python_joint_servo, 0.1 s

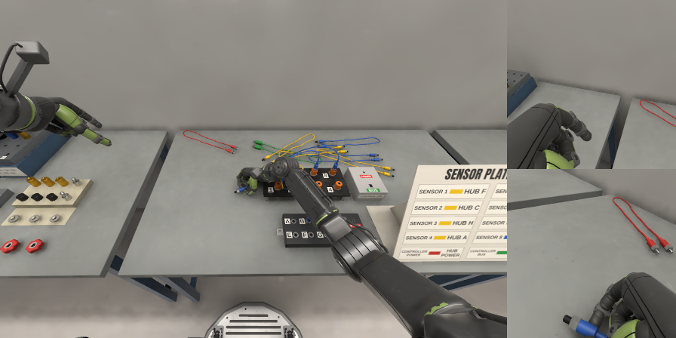R joints 38 4 -35 63 54 -59 -4, 539 46 4, -27 39 -88, 83 56 0, 3, tips 18 34 106, 18 58 108, 7 45 62, -10 43 56, -22 42 51. L joints 38 64 -5 121 57 -96 77, 471 364 336, 30 -36 -88, -76 -64 1, 48, tips 15 -4 124, 15 -90 125, 7 -44 75, -10 -40 66, -21 -39 59. Torso joints 452. Base. Head 0 48. Camera 102 3 619, 67 0 -75, 0 -100 0
right.servo_j([0.658, 0.078, -0.603, 1.104, 0.946, -1.031, -0.073])
right.gripper.move(0.003)
right.move_thumb(0.018, 0.034, 0.106)
right.move_index(0.018, 0.058, 0.108)
right.move_middle(0.007, 0.045, 0.062)
right.move_ring(-0.010, 0.043, 0.056)
right.move_little(-0.022, 0.042, 0.051)
left.servo_j([0.663, 1.125, -0.083, 2.113, 0.997, -1.679, 1.337])
left.gripper.move(0.048)
left.move_thumb(0.015, -0.004, 0.124)
left.move_index(0.015, -0.090, 0.125)
left.move_middle(0.007, -0.044, 0.075)
left.move_ring(-0.010, -0.040, 0.066)
left.move_little(-0.021, -0.039, 0.059)
torso.move(0.452)
base.move(0.000, 0.000, 0.000)
head.move(0.000, 0.839)

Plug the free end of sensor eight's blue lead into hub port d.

right.servo_j([0.686, 0.102, -0.597, 1.227, 0.928, -1.126, 0.033])
right.gripper.move(0.000)
right.move_thumb(0.019, 0.045, 0.100)
right.move_index(0.020, 0.046, 0.102)
right.move_middle(0.007, 0.045, 0.063)
right.move_ring(-0.010, 0.043, 0.057)
right.move_little(-0.021, 0.041, 0.051)
left.servo_j([0.661, 1.126, -0.081, 2.114, 0.998, -1.679, 1.337])
left.move_little(-0.021, -0.040, 0.060)
head.move(-0.001, 0.837)
